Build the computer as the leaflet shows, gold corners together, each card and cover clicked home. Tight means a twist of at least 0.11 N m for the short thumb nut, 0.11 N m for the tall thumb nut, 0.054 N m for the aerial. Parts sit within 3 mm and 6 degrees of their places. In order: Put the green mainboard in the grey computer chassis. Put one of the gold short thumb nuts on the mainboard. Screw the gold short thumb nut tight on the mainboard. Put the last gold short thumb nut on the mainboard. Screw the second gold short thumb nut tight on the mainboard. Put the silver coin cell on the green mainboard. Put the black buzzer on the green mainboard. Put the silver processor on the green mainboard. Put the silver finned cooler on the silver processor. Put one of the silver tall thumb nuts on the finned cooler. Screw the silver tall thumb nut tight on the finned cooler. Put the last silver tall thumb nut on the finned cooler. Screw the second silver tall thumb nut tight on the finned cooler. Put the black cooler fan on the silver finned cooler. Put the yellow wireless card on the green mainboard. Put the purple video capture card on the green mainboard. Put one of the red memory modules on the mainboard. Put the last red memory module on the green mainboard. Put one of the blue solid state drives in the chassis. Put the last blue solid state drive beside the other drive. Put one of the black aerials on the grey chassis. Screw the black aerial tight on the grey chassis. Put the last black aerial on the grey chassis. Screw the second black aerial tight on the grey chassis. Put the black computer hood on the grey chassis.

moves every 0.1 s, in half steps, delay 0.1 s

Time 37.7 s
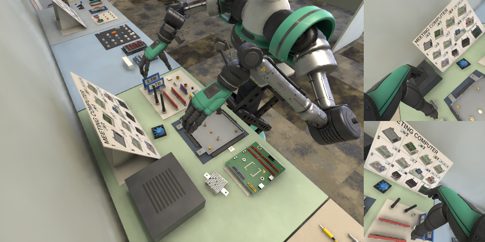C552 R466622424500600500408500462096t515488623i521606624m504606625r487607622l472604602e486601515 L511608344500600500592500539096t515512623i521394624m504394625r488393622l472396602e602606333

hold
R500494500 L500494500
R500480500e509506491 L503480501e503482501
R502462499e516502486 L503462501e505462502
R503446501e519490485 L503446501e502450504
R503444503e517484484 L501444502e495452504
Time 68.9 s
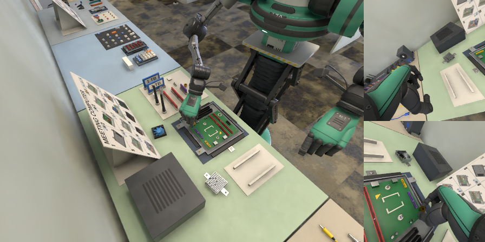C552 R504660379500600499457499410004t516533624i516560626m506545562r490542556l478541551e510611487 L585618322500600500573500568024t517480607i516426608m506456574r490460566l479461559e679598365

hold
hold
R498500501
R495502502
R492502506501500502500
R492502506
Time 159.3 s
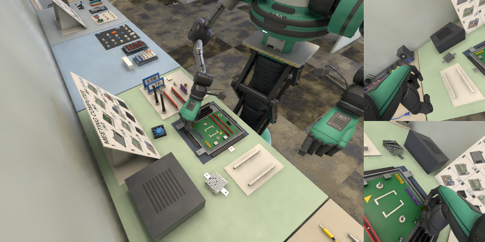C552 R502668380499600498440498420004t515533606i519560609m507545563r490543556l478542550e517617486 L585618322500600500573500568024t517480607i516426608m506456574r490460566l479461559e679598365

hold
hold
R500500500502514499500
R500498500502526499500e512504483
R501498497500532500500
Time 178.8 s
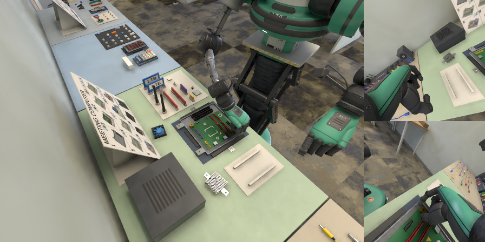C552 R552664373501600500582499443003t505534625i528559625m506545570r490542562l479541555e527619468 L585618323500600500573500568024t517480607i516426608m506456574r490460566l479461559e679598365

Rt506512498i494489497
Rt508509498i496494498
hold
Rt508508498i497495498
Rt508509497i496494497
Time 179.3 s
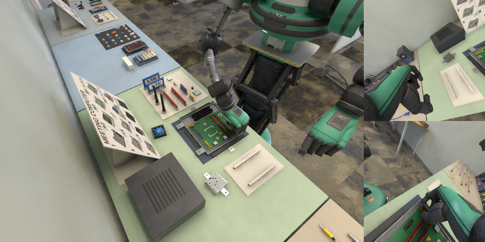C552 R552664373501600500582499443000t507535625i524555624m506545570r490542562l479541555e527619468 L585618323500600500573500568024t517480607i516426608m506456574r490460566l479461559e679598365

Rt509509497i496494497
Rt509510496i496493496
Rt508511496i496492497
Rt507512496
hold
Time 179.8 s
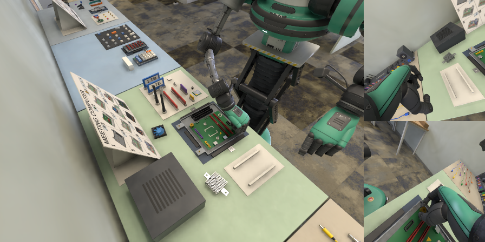C552 R552664373501600500582499443004t515533625i518558625m506545570r490542562l479541555e527619468 L585618323500600500573500568024t517480607i516426608m506456574r490460566l479461559e679598365

Rt500499500i498503500
Rt499496500i499506500
Rt499495500i499506500
Rt495497500i503504500
Rt490500500i508500500
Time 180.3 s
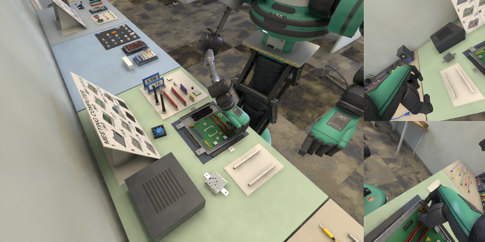C552 R552664373501600499582499443010t517529625i516564625m507545570r490542562l479541555e527619468 L585618322500600500573500568024t517480607i516426608m506456574r490460566l479461559e679598365

Rt486505500i511496500
Rt488507500i510494500
Rt495508499i504493499
Rt501509498i498491498
Rt506512497i495489497
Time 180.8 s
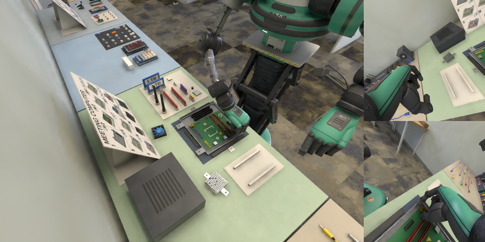C552 R552664373501600500582499443002t505534625i528558625m506545570r490542562l479541555e527619468 L585618323500600500573500568024t517480607i516426608m506456574r490460566l479461559e679598365

Rt508509499i495492498
hold
Rt507508498
Rt508509497i497494497
Ri496494497
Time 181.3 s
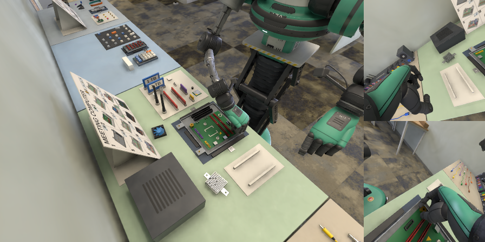C552 R552664373501600500582499443000t508535625i524555625m506545570r490542562l479541555e527619468 L585618323500600500573500568024t517480607i516426608m506456574r490460566l479461559e679598365

Rt509510497i495494497
Rt509511496
Ri496492497
Rt507513496
Rt502501499i498502500
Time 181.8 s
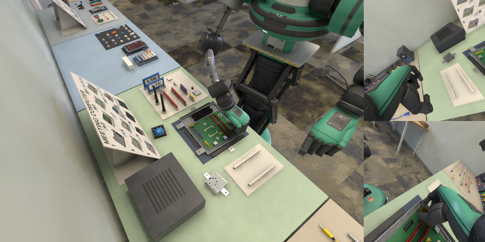C552 R552664373501600500582499443004t515532625i517559625m506545570r490542562l479541555e527619468 L585618322500600500573500568024t517480607i516426608m506456574r490460566l479461559e679598365

Rt500498499i499504500
Rt499496499i499505500
Rt498497500i501504500
Rt493499500i506502500
Rt488503500i511498500
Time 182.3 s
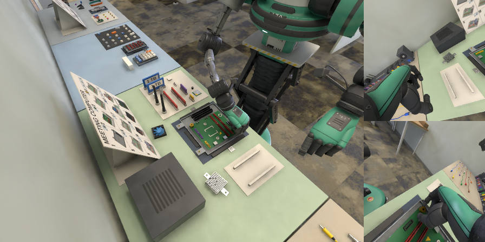C552 R552664373501600499582499443011t515529624i516564625m507545570r490542562l479541555e527619468 L585618322500600500573500568024t517480607i516426608m506456574r490460566l479461559e679598365

Rt487506500i512494500
Rt492507500i507493499
Rt499508499i500492498
Rt504511498i495490497
Rt507512498i494489497
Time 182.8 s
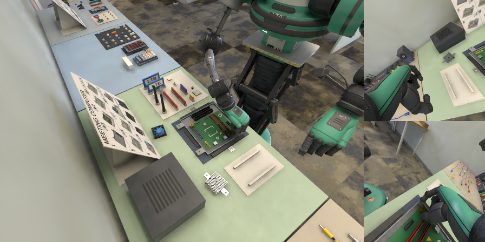C552 R552664373501600500582499443000t505535625i527556624m506545570r490542562l479541555e527619468 L585618323500600500573500568024t517480607i516426608m506456574r490460566l479461559e679598365

Rt508508499i496494499
hold
Rt508508498i496494497
Rt509509497
Rt510509496i496493496
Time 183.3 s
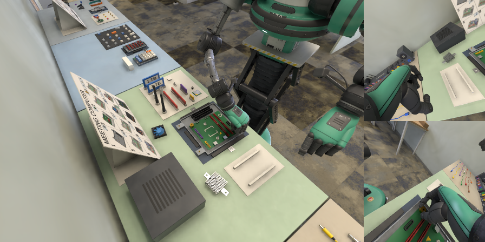C552 R552664373501600499582499443001t508535625i523556625m506545570r490542562l479541555e527619468 L585618323500600500573500568024t517480607i516426608m506456574r490460566l479461559e679598365

Ri496492496
R500500500t509511496i496492496
Ri497491497
Rt506513496
Rt501499500i499503501
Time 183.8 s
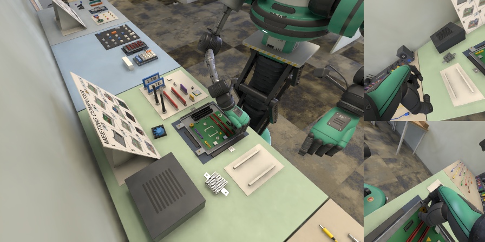C552 R552664373501600500582499443004t516533625i516559625m506545570r490542562l479541555e527619468 L585618322500600500573500568024t517480607i516426608m506456574r490460566l479461559e679598365

Rt500496500i499505500
Rt499496500
Rt495497500i504503500
Rt489501500i509499500
Rt486505500i512496500
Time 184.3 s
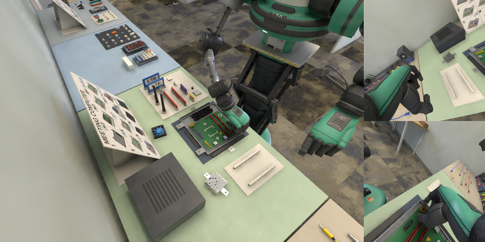C552 R552664373501600499582499443011t514529625i518564625m507545570r490542562l479541555e527619468 L585618322500600500573500568024t517480607i516426608m506456574r490460566l479461559e679598365

Rt490507500i509493500
Rt497508499i503493499
Rt503509499i497490498
Rt506512498i494489497
Rt508508499i495493498
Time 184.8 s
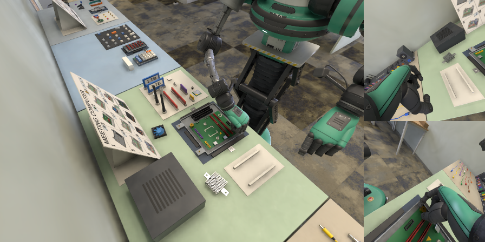C552 R551664373501600500582499442000t506536625i526554624m506545570r490542562l479541555e527619468 L585618323500600500573500568024t517480607i516426608m506456574r490460566l479461559e679598365

Rt508508498
hold
Rt508509497i497495497
Rt509509497i496495497
Rt509510496i496494496
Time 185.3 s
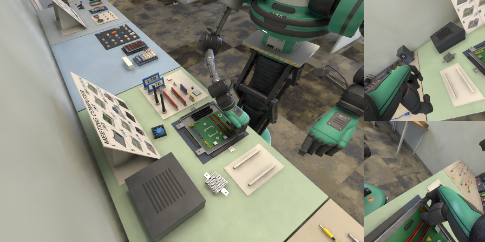C552 R552664373501600500582499443001t509534625i523556625m506545570r490542562l479541555e527619468 L585618322500600500573500568024t517480607i516426608m506456574r490460566l479461559e679598365

Rt508511496i496493497
Rt507512496i497492497
Rt506512496i498491497
Rt501500499i498502500
Rt500496499i499505500
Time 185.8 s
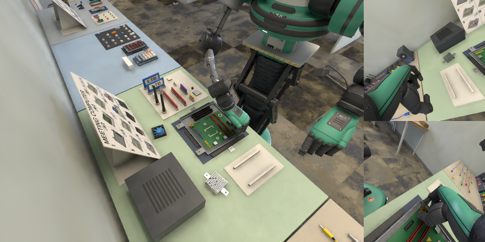C552 R552664373501600500582499443003t517533625i516559625m506545570r490542562l479541555e527619468 L585618322500600500573500568024t517480607i516426608m506456574r490460566l479461559e679598365

Rt499495500i499506500
Rt496497500i501504500
Rt491500500i507501500
Rt487504500i511496500
Rt488506500i511494500
